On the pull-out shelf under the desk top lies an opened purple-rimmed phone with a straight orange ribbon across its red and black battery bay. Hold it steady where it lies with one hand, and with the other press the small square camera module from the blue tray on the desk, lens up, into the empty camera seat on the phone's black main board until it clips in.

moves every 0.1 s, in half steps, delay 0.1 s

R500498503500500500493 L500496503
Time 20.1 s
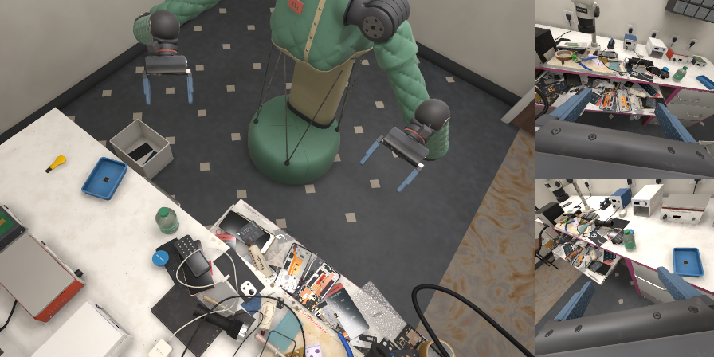C561 R446715429508558419400504493110e403760565 L593710369438544435428502570110e686787451

R499504508 L489498506
R497516515500500500478 L474504505500498500496
R495532526 L450508508500496500500
R495550539501498502480 L427514510502494499494
R492566549 L408520515502494499500
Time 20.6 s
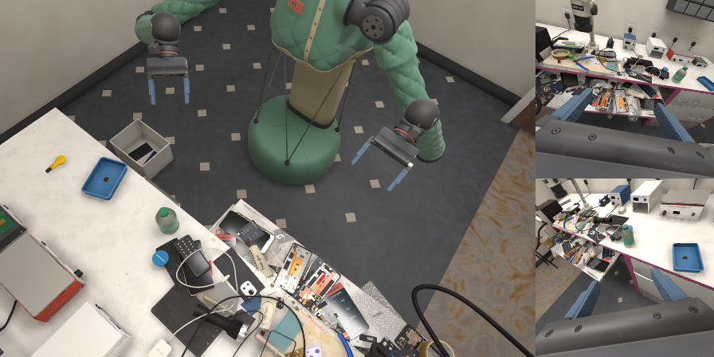C561 R446723434508558419400504493069e404763575 L582713370440544434426502568104e683786446

R490572553501498502481 L401520515502494499497
R491578557502498503500 L395522514502494499500
R490580560502498503481 L395524514502494499497e426508446
R492580559501496502500 L397524516503492500500
R491578557501496502483 L397522516503492500497
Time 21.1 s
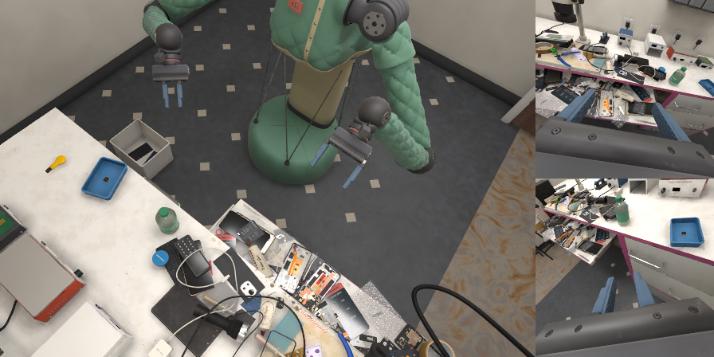C561 R443744449509560420400502490031e408767601 L554720374445546430422501562098e666787433

R491578557 L395522514502494499500
R491572554502498503494 L395522514502494499497
R494554542 L408520512503494500500
R498536527 L424516510503496500500e465472454
R499524518 L436512509502498499500e530406411
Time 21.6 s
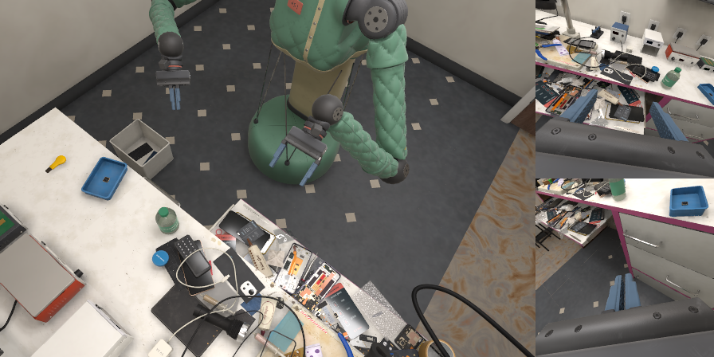C561 R441762461509561421401500489005e412765622 L527726377450548428418501557092e644788422

R501518514501500502495 L445512507502496499497e550370391
R500512510 L448514507e532370400
R500506507 L449512506503498500500e510380414
R500504507 L448512507503498500500e490390424
R499502506 L448512507503496500497e476404435
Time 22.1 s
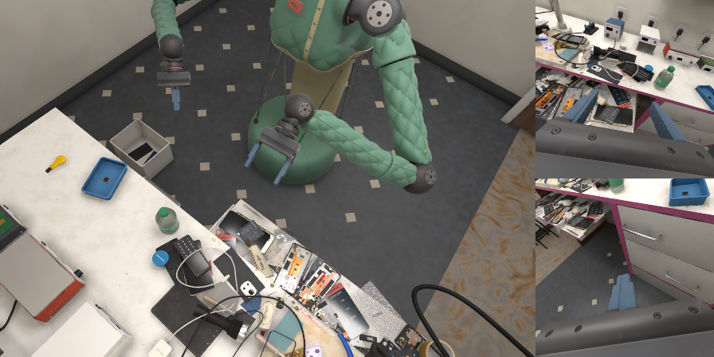C561 R441766464509561421401500489000e413764626 L511731379453549426416501554089e649755397

R501502504 L443512508503496500500e458414442
L442512506503498500500e449430453
R501500502 L434512510503498500497e434438457
L418516512502494499500e410444458
L403520514503494498497e389452464
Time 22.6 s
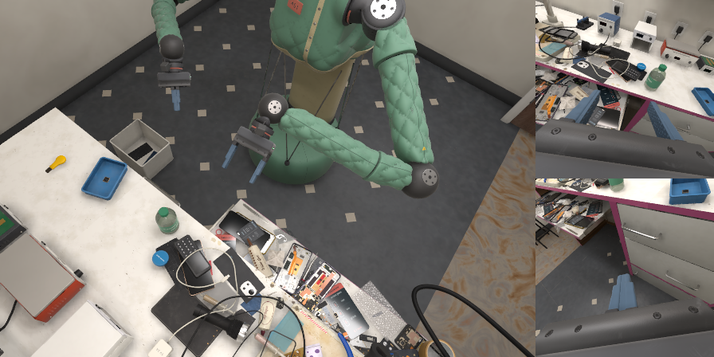C561 R441767464509561421401500489000e413764627 L492736382457550425413500550083e632735383

L395522517504494499500e378464475
L401520518503494500497e382478487
R502496503 L402518520503494500500e381488495
L400516521503492500497e381494503
L400516524503492500500e380474504
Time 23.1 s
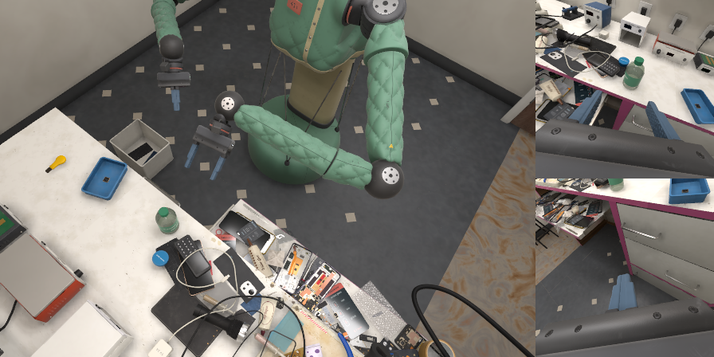C561 R441767464509561421401500489000e413764627 L466742386462552424411500545074e606729380

L399516526503494498497e378440502
L399514526503494498500e380420504
L399512529503494500500e374410513
L401510532503494500500e373410524
L404506536504494499495e375414535
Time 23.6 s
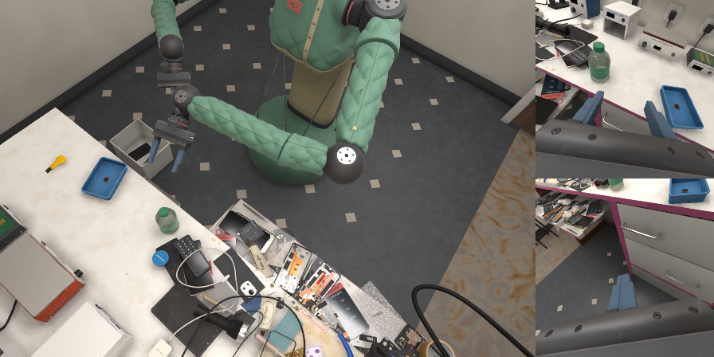C561 R440767464509561421401500489000e413764627 L434747394468554422407500538071e565706383

L404504538504492499500e372426547
L406504539503492500497e387470553
L402504542503494500500e385476563
L405506537504494499497e393482567
Re496500495 L407510526503494500500e401506568
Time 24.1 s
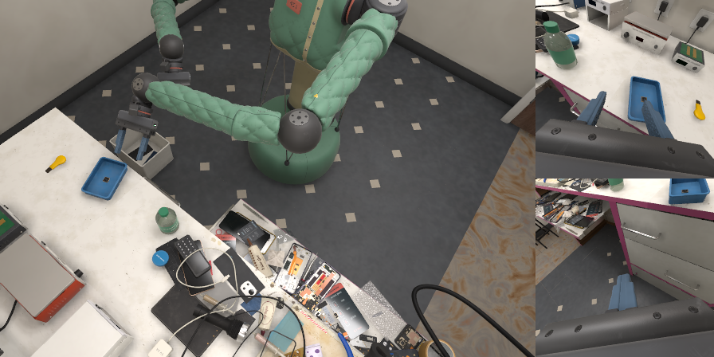C561 R441767464509561421401500489000e413764627 L407749405475556421405500531060e535693398

L415522507503496500500
L447530477502498499500
L474526459
R504496499 L493518465
L499510476
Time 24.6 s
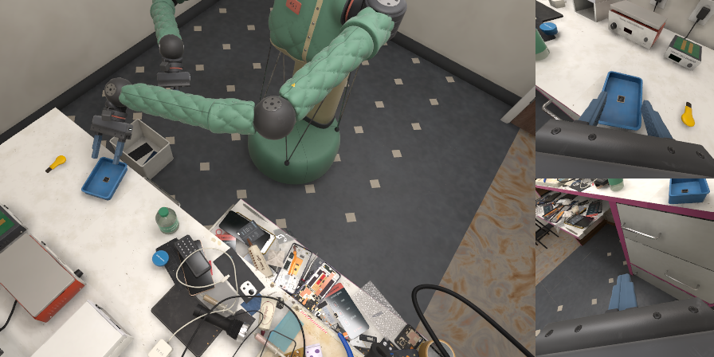C561 R440767464509561421401500489000e413764627 L393756401477558421404501528060e524696407

L500504487
L501502494
hold
hold
hold
hold
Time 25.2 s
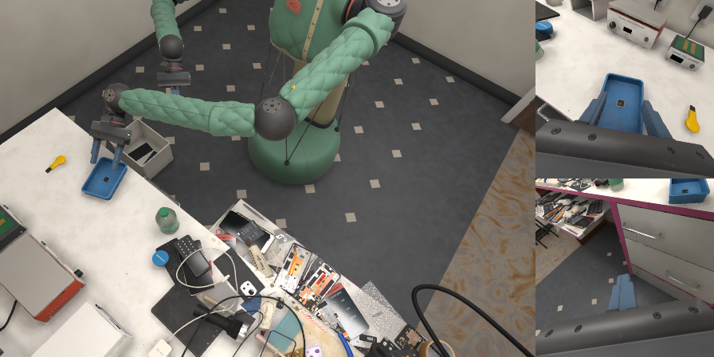C561 R441767464509561421401500489000e413764627 L392757398477557421404500528060e524698407

hold
R504496502 L504494502
R506494501 L506494501
L506494501
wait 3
L500508493500500500495
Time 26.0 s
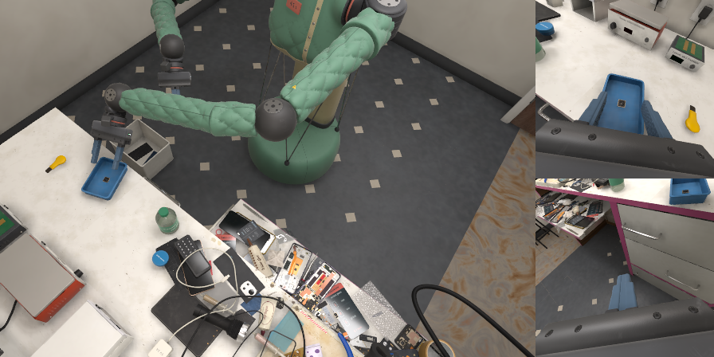C561 R441766464509561421401500489000e413764626 L393757399477557421404500528060e524698406

L499518486
L499528478
L496532475498500501495
L498530481498500501495
L500526487501500502495
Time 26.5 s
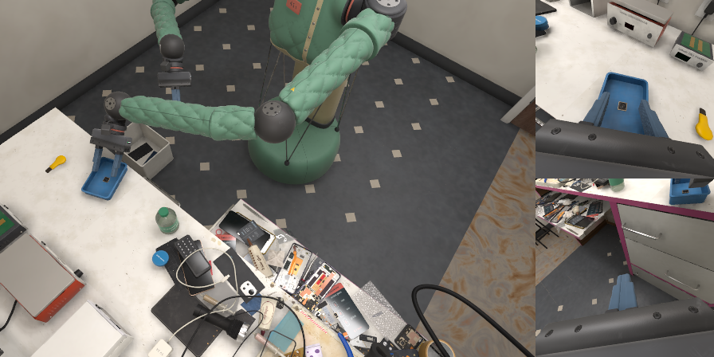C561 R441766464509561421401500489000e413764626 L391763394477557421404500528052e524701407

L501518494501500502495
L503512498500500500495
L502506499500500500495
L502502499500500500495
L503500500500500500495
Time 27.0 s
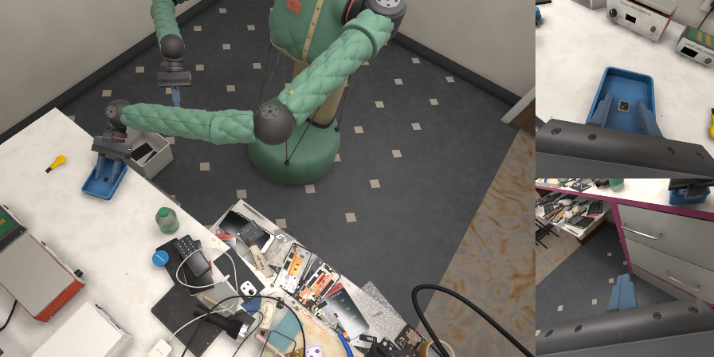C561 R441766464509561421401500489000e413764627 L391769392477557421404500528037e524705408

L503500500500500500495
L503500500500500500495
L503500500500500500495
L504500499500500500495
L504500499500500500495
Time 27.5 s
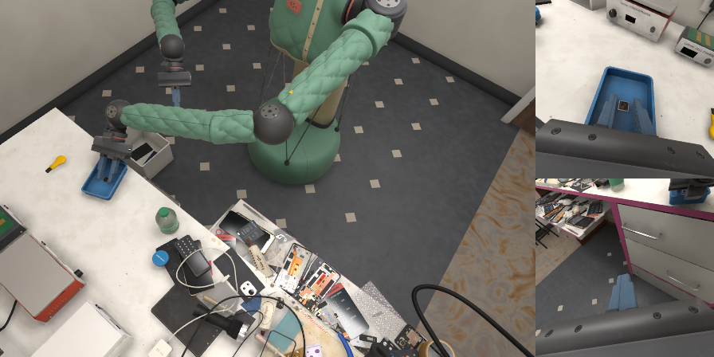C561 R441766464509561421401500489000e413764626 L391769392477557421404500528027e523705408

L503500500502500499495
L503500500502500499495
L503500500500500500495
L503500500500500500495
hold
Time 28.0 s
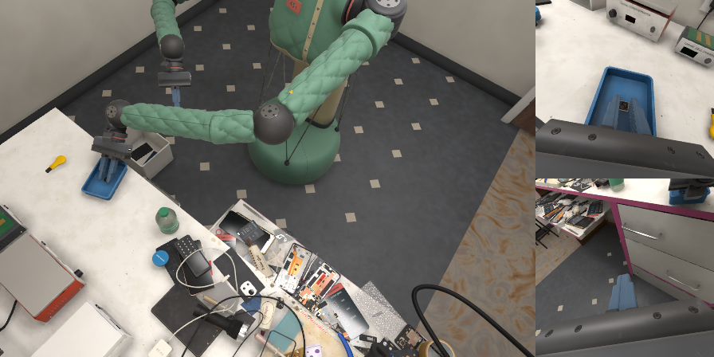C561 R441766464509561421401500489000e413764626 L391769392477557421404500528017e523705408

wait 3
L505484504
L508466507
L523444510
R504496499500498500500 L546438510501502502500e531466471
R513496487 L573452500501504502500
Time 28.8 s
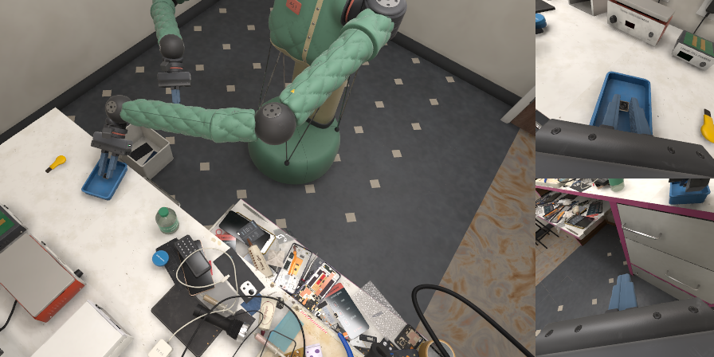C561 R441766464509561421401500489000e413764626 L393763394477557421404500529017e526701406

R525498473500496500500 L594470491500506500500
R540500454501492502500 L605482486500508500500
R552502440501490502500 L605484486500508500500
R563502427500488500500 L606486484502506499500
R566502425500486500500 L605488486502506499500e585484460
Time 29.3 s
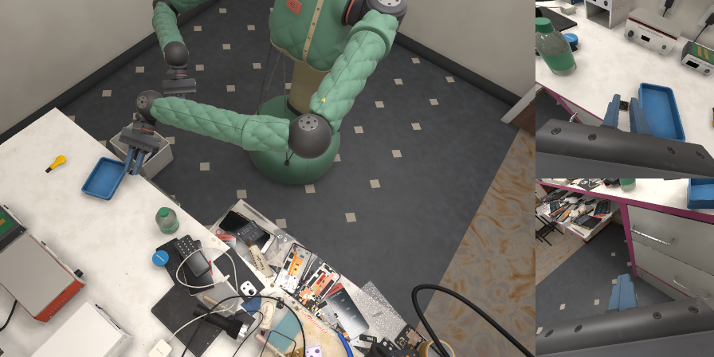C561 R449767454513562422401500483000e414772613 L417754391471557423406499535017e549694389

R569502422500486500500 L605490480499508498500
R571500421501486502500 L603492477499508498500
R572500420501486502500 L604498468500506500500
R568500421500486500500 L599502465500506500500e605498473
R568502421500486500500 L599506462500508500500e604494478
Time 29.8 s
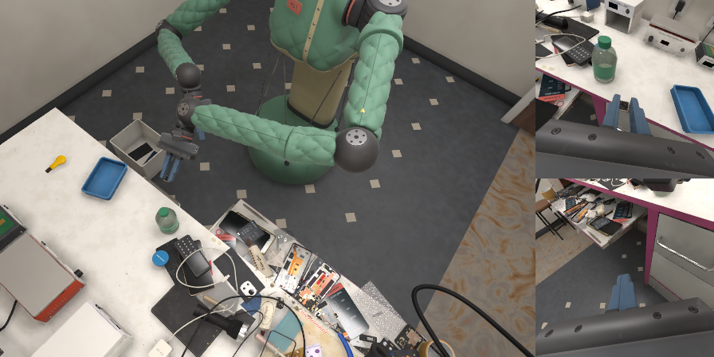C561 R469768430524562426405500468000e420783578 L448753384466557425409500542017e583689377

R569502422500488500500 L597506459500508500500e606500484
R571502421500488500500 L594510456500508500500e607504489
R571500421500486500500 L594512451500508500500e609508495
R569502422500486500500 L592514450502508499500e607506499
R567500423501486502500 L588516448500506500500e601506504
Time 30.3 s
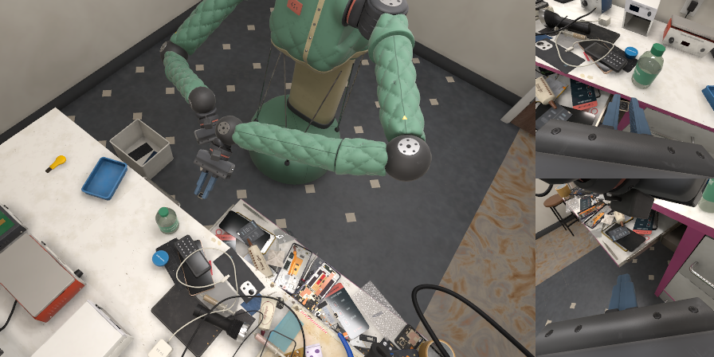C561 R488769407534563430410500456000e428785550 L474756371460557428413500549017e615689374

R568500421500486500500 L587518446500506500500e602508508
R566502422500486500500 L586518444500508500500e598512513
R566502425500486500500 L586516447500508500500e601508516
R566498425500488500500 L586518447500508500500e593506520
R566500425500488500500 L583518447500508500500e588506523
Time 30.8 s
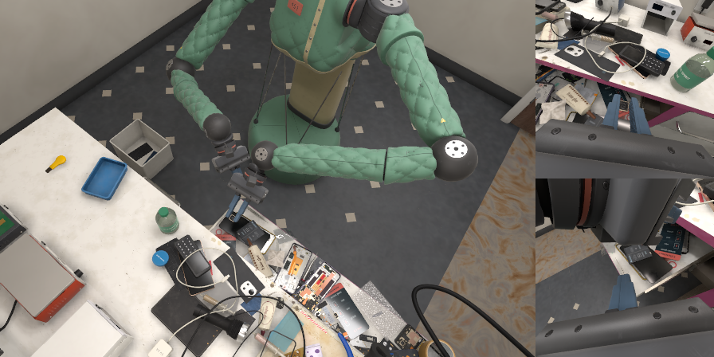C561 R507771384543564436417500444000e439782525 L498762355455557432416500555017e644690377

R566500422498486501500 L584518446500506500500e582508525
R566500422498486501500 L586518447499506498500e582510528
R566502425500486500500 L586518447499508498500e577506529
R566500425500486500500 L587518446500508500500e571502531
R564502426500488500500 L584518446500508500500e567506532
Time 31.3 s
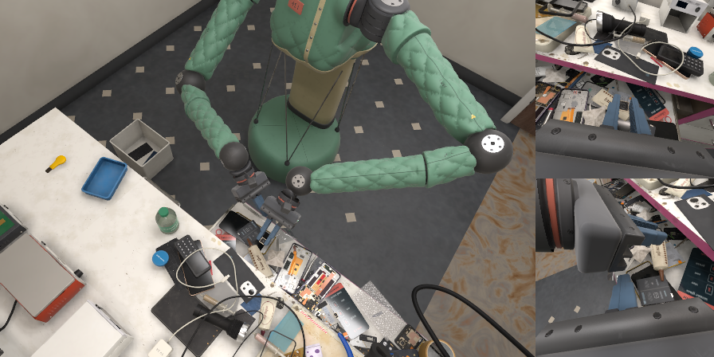C561 R523772364550564442424500435000e449776506 L520768340451557434420500560017e664690384

R565498423500488500500 L584514446498508501500e559504531
R565510423500488500500 L587518446500506500500e556502530
R562514423500492500500 L584520446500506500500e546506528
R560520424500494500500 L580522444500506500500e539512525
R555530428498496501500 L572530440500506500500e526518518
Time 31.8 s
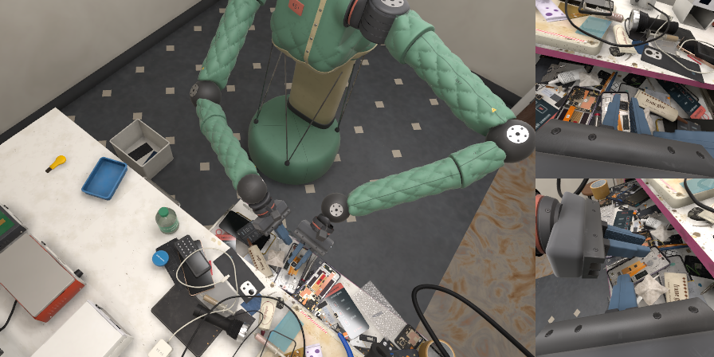C561 R543775339557564449433501426000e471765482 L545775323446557438425500566017e686692395

R549536432 L560534440e506518505
R538532444 L543534447499502498500e492524496
R527524457 L526528455e487526493
R517516472 L515520471e482522489
R510508487 L508510484e487518493
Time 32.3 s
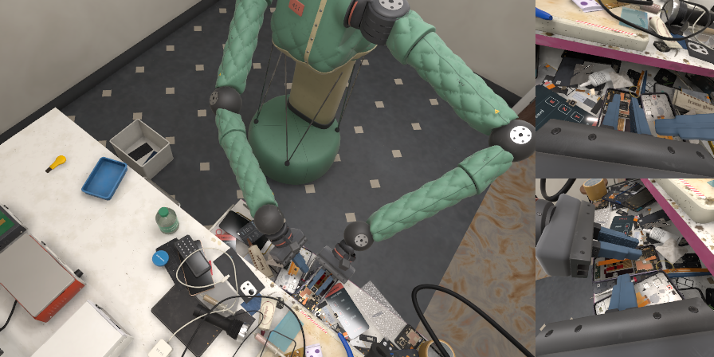C561 R554784323558564449434500425000e487758472 L558784307444558440427500568017e688696397

R506502495 L505504494
R502498496500500500500 L503500498
hold
hold
R500496503
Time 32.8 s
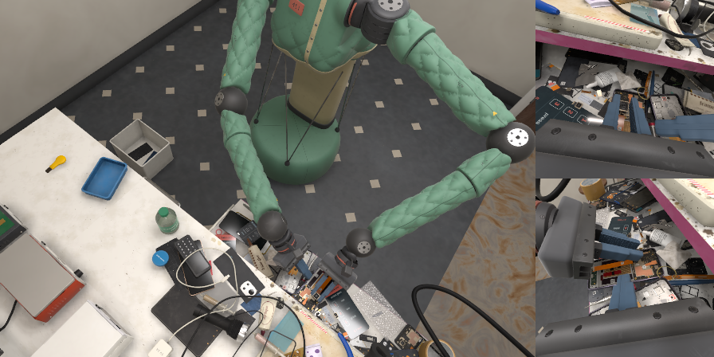C561 R555786321558564449434500425000e489757471 L559786305444557440427500568017e688698397

L500496503
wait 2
R499496506 L498496504
R498494507 L496496505
R496494505
hold
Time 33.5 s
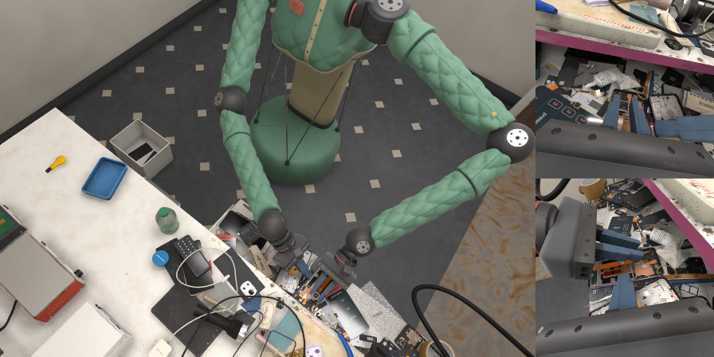C561 R555786321558564449434500425000e489757471 L559786306444557440427500568017e688698397

hold
R508502497 L492500493
R514508492 L486506485
R520514490e533476480 L484508482
R518516491e523470477 L488508484e472522483
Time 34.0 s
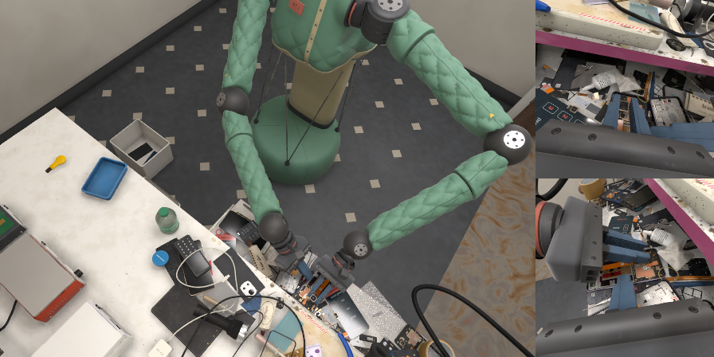C561 R558788319558564450434500425000e492756469 L556788303444557440427500568017e684699395

R511514494e519472483 L491506492e479524489
R503514500e519482488 L496506498e484520492
R501512502e518484491 L498502501
R500512503e518486491 L500502503
R500506503e520488493
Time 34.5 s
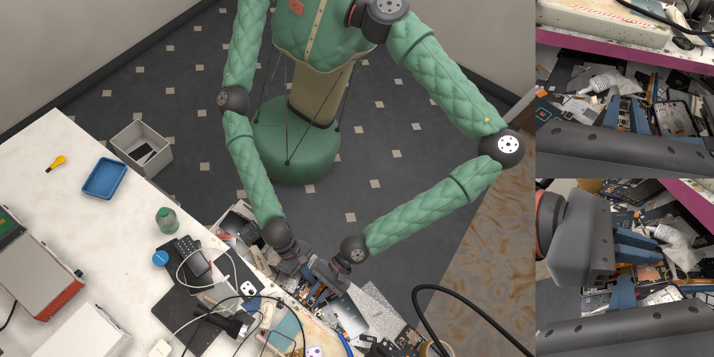C561 R559792318558564449434500425000e491752468 L555790301444557440427500568017e683702394

hold
R498506504501502502500
hold
hold
hold
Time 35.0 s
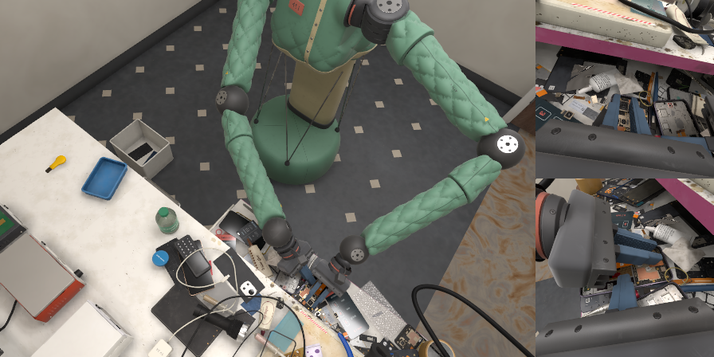C561 R559792318557564448433500426000e490752468 L555790301444557440427500568017e683702394

hold
L501498502
L503500500
Le494520499
L498498501
hold
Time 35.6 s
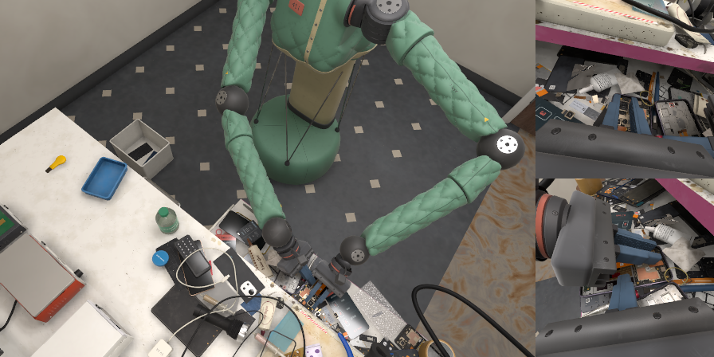C561 R559792318557564448433500426000e490752468 L555791301444557440427500568017e683704395

L500496503501500502510
L500496503501500502503
hold
L501492502499500498495
L500486503
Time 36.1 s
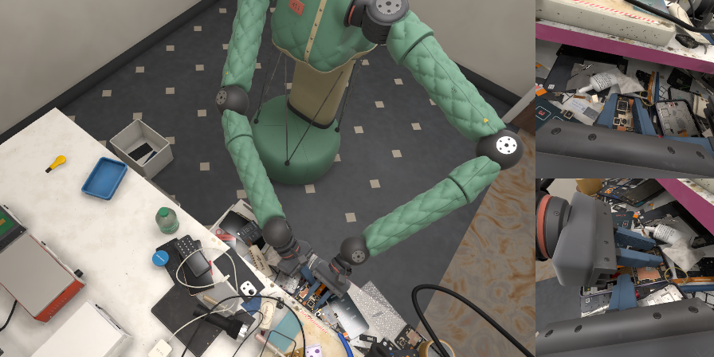C561 R559792318557564448433500426000e490752468 L555791301444557440427499568020e683704395

L500486503
L500490503
hold
hold
hold
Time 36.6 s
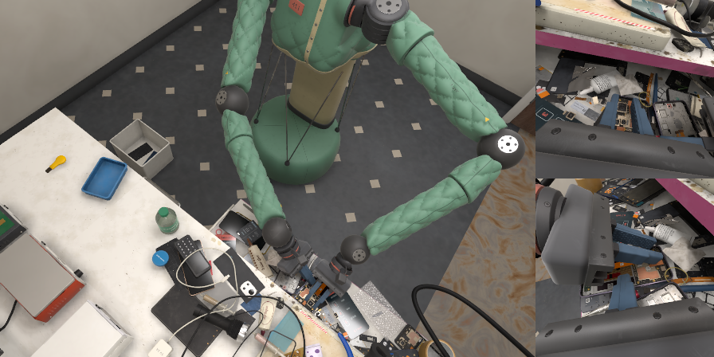C561 R559792318557564448433500426000e490752468 L555789301444558440427500568022e684703395

hold
L500496500498500501497
L500496500498500501497
L500496503
hold
L500496503500500500481
hold
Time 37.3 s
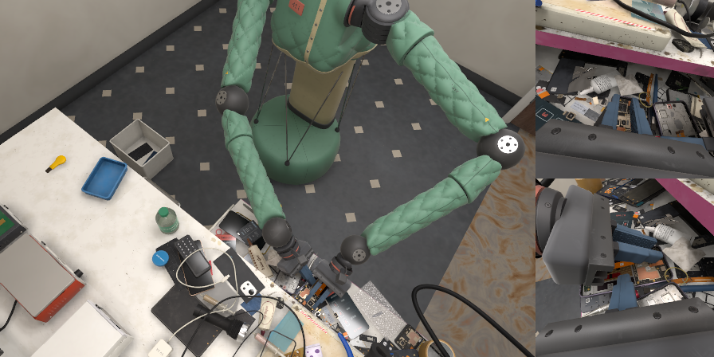C561 R559792318557564448433500426000e490752468 L555789301444557440427500568019e684704395

hold
hold
L500498503
L500502503
L501508502
L501510502
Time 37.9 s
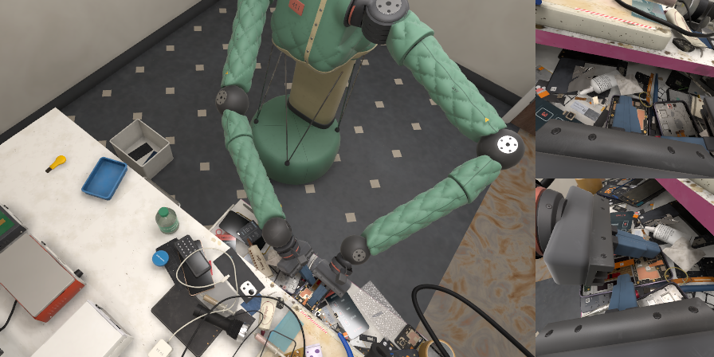C561 R559792318557564448433500426000e490752468 L555790301444557440427500568000e684705395

L500510503
L500514503
R500506503 L500516503
hold
hold
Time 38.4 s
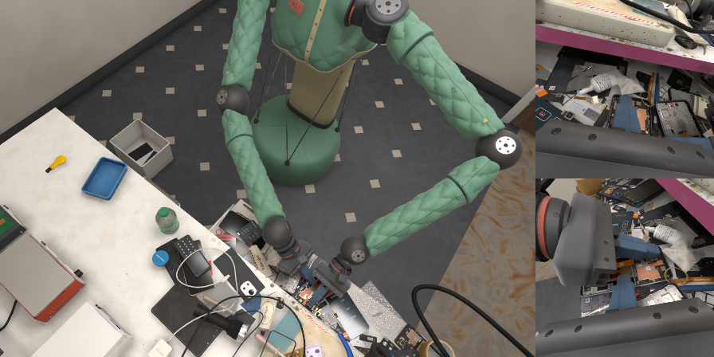C561 R559792318557564448433500426000e491752467 L555791301444556439427500568000e683706395

hold
L502516503
R500498503 L502508503
R500482503 L501492504
R494460509500500500515 L507468512503500498520
R483436521 L518440527e524468512
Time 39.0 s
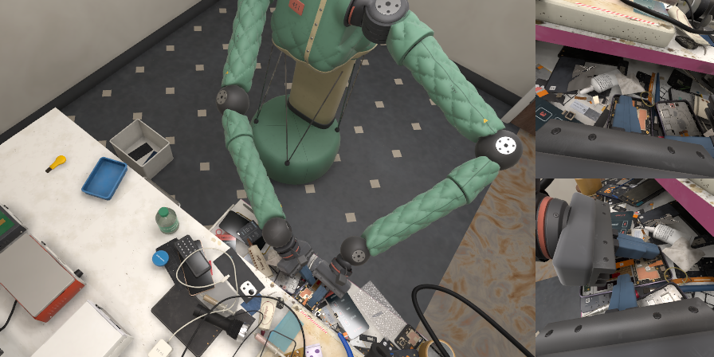C561 R559791318557564449433500426000e489751468 L556790301444557440427500568000e685704396

R472432529498500501528 L529428538500500500540e531464517
R470440530 L532438541e534474522
R478460524500498500506 L527460532502502499527
R485478514 L517478519
R490486507502500499500 L508488511500500500500
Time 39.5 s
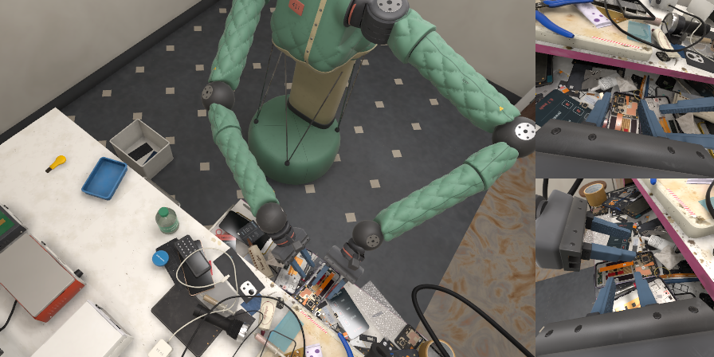C561 R553778324557564448433499425033e477751470 L562777309444557440427500568048e694697402

R495490506 L503492508
R498492507 L502492506
hold
R500494503500500500503 L501496504500500500503
R501496502
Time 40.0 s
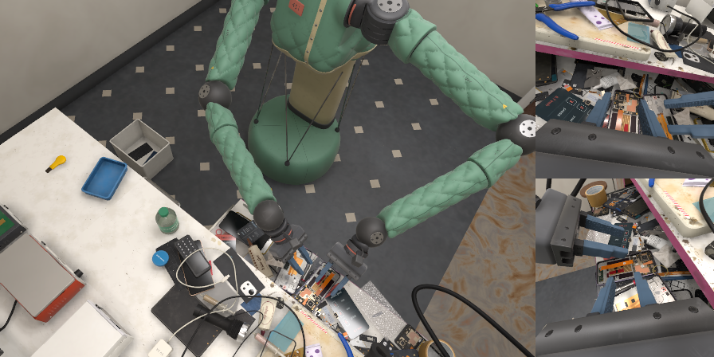C561 R552776325557564449433500425033e475750471 L564775310444557440427500568048e697697403

hold
hold
hold
hold
hold
